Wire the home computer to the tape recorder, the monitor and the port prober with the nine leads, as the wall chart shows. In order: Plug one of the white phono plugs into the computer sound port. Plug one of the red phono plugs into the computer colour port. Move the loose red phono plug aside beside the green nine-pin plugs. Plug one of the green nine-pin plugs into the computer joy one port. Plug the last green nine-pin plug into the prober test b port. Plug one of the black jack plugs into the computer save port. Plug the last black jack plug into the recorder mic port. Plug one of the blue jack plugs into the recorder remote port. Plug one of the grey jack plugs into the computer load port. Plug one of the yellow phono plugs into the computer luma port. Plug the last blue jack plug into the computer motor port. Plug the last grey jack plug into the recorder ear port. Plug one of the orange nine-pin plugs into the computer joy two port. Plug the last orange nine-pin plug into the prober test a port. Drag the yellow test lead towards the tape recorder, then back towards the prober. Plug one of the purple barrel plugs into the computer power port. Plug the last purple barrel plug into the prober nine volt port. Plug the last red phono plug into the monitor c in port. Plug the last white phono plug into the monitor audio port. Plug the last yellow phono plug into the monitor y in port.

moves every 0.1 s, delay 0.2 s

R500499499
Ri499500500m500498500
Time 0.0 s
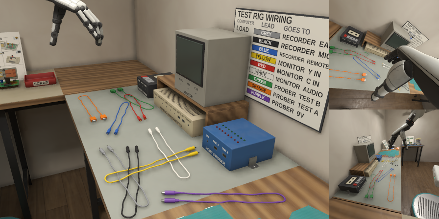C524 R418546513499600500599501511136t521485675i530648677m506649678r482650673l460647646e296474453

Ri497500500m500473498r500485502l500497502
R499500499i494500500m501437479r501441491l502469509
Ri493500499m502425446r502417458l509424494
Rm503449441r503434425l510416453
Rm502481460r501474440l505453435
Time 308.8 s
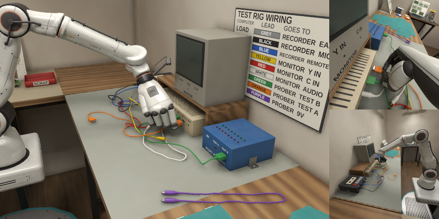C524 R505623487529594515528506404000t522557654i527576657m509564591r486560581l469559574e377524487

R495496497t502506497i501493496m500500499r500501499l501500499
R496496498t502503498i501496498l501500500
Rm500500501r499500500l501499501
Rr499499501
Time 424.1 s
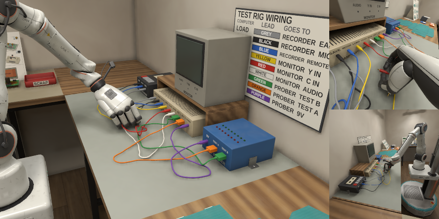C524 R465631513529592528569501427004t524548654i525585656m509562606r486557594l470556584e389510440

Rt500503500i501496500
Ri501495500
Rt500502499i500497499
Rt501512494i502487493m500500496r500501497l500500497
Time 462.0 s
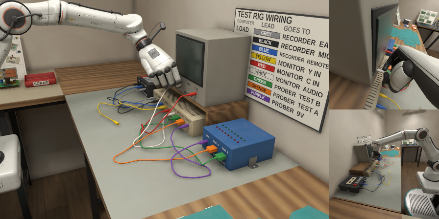C524 R509594517537591519541503409000t515556653i526577657m509563592r486561581l469559574e381522480

Rt506495502i499505501m500500503r500498505l501498504
R499499499t502499501i499501501m500500503r500500503l500500502
R498498499m500500503r500500502l500500501
Ri500499500m500500503
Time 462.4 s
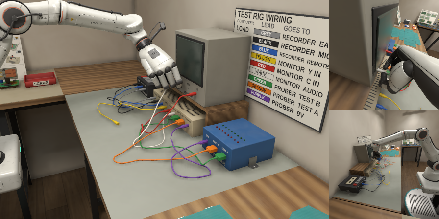C524 R510594517537591519541503409003t525548655i525585656m509561601r486557593l470555584e380521480

Rm500501503
hold
Rm500501502
R496497497t500498500i500501500
R489494494
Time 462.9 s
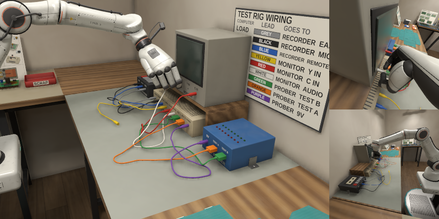C524 R509594517537591519541503409003t525549655i525585657m509562605r486557594l470555585e380521480

R479488490500501500500
R470483486500503500500
R462480485500509500500
R457479486500516500500
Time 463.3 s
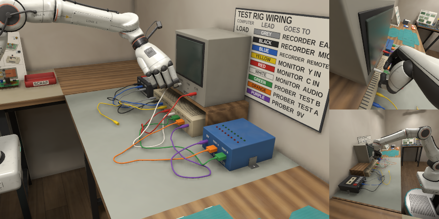C524 R503591514537591519540503408005t525547655i525586657m509562606r486557594l470555585e373516476

R454481490499521501500
R451484495499523502500
R450488502499523502500
R449492508499523502500
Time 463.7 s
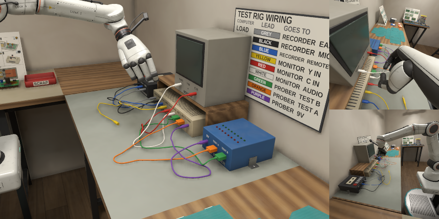C524 R485582509541591509517502402005t525547655i525586657m509562606r486557594l470555585e364512474

R450496513500522502500
R450500514500522502500
R451506514499523501500
R453514514499523501500
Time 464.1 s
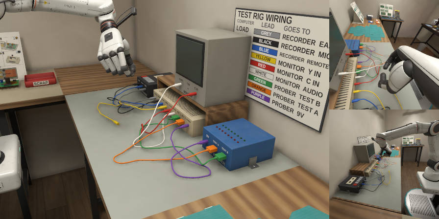C524 R466579511542591497489502401005t525547655i525586657m509562606r486557594l470555585e362512477

R461526511500523502500
R473539507500523502500
R486548503500522502500
R495551500500522502500
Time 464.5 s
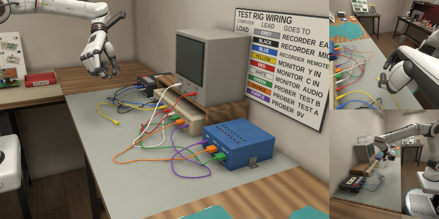C524 R445587517538591482453502412005t525547655i525586657m509562606r486557594l470555585e365516485

R500550498501522502500
R502546497501519502500
R502540497501513501500
R502530498501506500500
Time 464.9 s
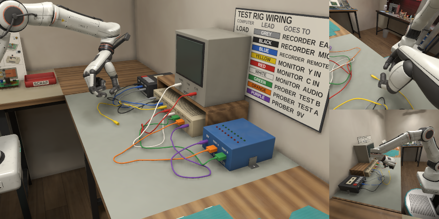C524 R442608517528591470427500432005t525547655i525586657m509562606r486557594l470555585e376525492

R500521498
R500515498
R500510498
hold
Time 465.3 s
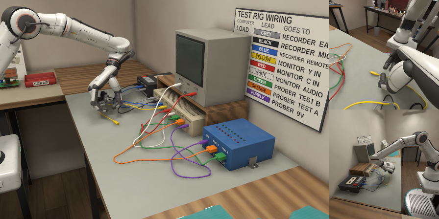C524 R443621516525591467421500438005t525547655i525586657m509562606r486557594l470555585e380528494

R500500499
hold
hold
R504501493501499500500
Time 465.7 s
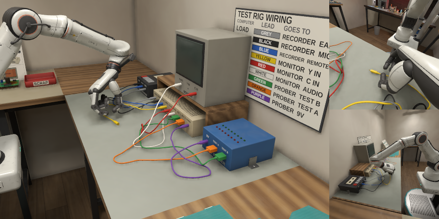C524 R443623516525591468421500438005t525547655i525586657m509562606r486557594l470555585e380528494

R508503488
R511507485
R511510486501500500500
R508512489
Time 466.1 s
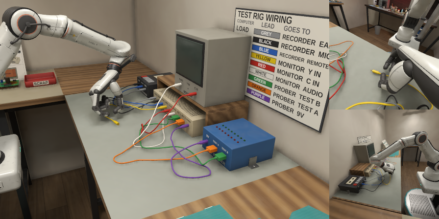C524 R445624513526592469422500437005t525547655i525586657m509562606r486557594l470555585e381528493

R503511493
R501510496
R501507497500499500500
R500503498
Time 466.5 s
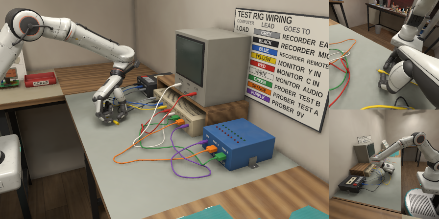C524 R448630509525592469422501438005t525547655i525586657m509562606r486557594l470555585e383529492

hold
hold
Rt499506500i500495500
hold
Ri501495500
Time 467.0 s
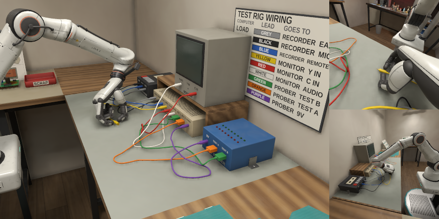C524 R448631509526592469422501437005t525547655i525586657m509562606r486557594l470555585e383529492

R500501499t500503500i501495500
Rt500498500i500499500
Rt501506496i501492495m500500498r500500498l500500498
Rt502516491i503484490m500499495r500500496l501500496
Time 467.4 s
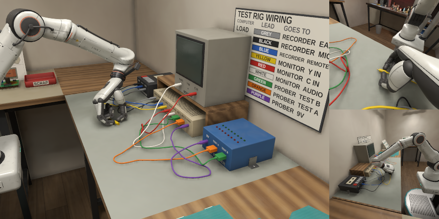C524 R449631509526592470422501437000t525552655i526581657m509562606r486557594l470555585e384529492

Rt503523487i504479486r500500496l501501496
R499497499t503520490i504482490m500500495r500500496l501501496
R499493499t502519490i503483490m500500495r500500496l501501496
R500488499t502515493i503487493m500500496r500500496
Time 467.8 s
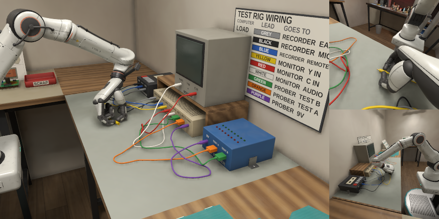C524 R449631509525592469422501437000t525553653i527578655m509561601r486557590l470556581e384529492

R501484498t501511495i502491495m500500496r500501496l500501497
R502483498t501509496i500493496m500500496r499501496l500501497
R503484498m500500496r499501496l500501497
R504487498t502510495i501491496m500500496r499501496l500501497
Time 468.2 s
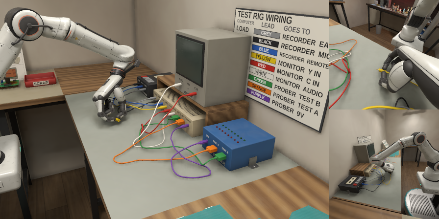C524 R449626509526592470423501437000t525553654i528578655m509561595r486558584l470557576e382528491

R503489498t501509495i501492496m500501497
R501494499t501511495i501490496m500502498r500502498l500501498
R500497499l500501499
Rr500502499
